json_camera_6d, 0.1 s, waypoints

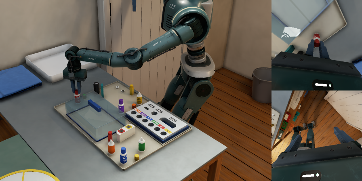R -9 -516 2038, 0 85 53, -3 -53 85, 110. L -304 0 1713, -1 85 52, -97 -13 20, 19. Base. Camera 985, 0 -85 -53
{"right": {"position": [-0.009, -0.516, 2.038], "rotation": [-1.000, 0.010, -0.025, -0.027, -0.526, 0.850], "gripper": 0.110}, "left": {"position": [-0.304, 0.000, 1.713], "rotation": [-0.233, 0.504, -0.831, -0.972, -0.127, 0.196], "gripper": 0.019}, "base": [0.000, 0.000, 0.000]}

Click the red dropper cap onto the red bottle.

{"right": {"position": [-0.010, -0.516, 2.038], "rotation": [-1.000, 0.011, -0.025, -0.027, -0.526, 0.850], "gripper": 0.110}, "left": {"position": [-0.304, 0.001, 1.714], "rotation": [-0.242, 0.508, -0.827, -0.970, -0.130, 0.205], "gripper": 0.032}, "base": [0.000, 0.000, 0.000]}
